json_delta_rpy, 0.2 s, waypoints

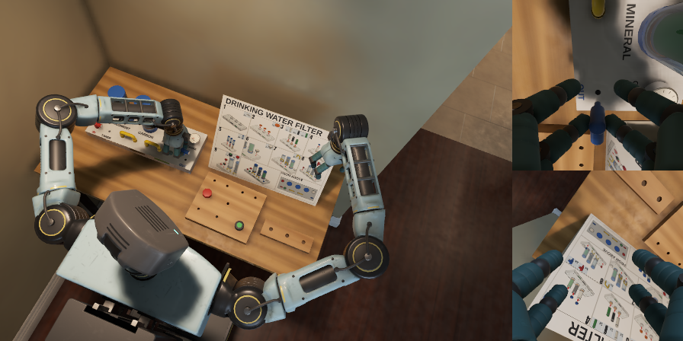R 522 -313 309, 0 0 -100, -64 77 0, 60, tips 19 -38 131, 19 38 131, -19 38 131, -19 -38 131. L 488 177 110, 0 1 -100, 100 1 0, 28, tips 18 22 131, 19 -23 131, -19 -13 130, -19 13 130. Base. Camera -33 -218 1322, 41 9 -91, 36 -93 8

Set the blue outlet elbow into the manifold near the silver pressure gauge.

{"right": {"position": {"x": 0.1, "y": 0.0, "z": 0.0}, "grip": 0.53, "thumb": {"thumb_x": 0.0, "thumb_y": -0.2, "thumb_z": 0.0}, "index": {"index_x": 0.0, "index_y": -0.4, "index_z": 0.0}, "middle": {"middle_x": 0.0, "middle_y": 0.1, "middle_z": -0.1}, "ring": {"ring_x": 0.0, "ring_y": -0.9, "ring_z": 0.0}}, "left": {"position": {"x": 0.4, "y": -1.2, "z": -9.0}, "rotation": {"roll": -0.5, "pitch": -0.1, "yaw": 0.2}, "thumb": {"thumb_x": 0.0, "thumb_y": 0.5, "thumb_z": 0.1}, "index": {"index_x": 0.0, "index_y": 0.1, "index_z": 0.1}, "middle": {"middle_x": 0.0, "middle_y": 15.8, "middle_z": -7.0}, "ring": {"ring_x": 0.0, "ring_y": -15.8, "ring_z": -7.0}}}
